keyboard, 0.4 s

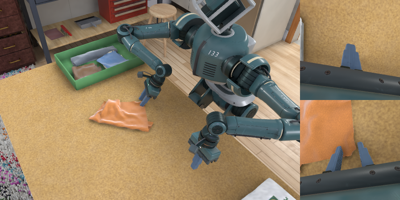R -34 982 1029, -50 86 -8, -15 0 99, 36. L 170 880 583, -24 96 -13, -51 -1 86, 0. Base. Camera 999, 0 69 73, 100 -1 0

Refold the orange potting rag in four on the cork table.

R> f2 x3 L> z4
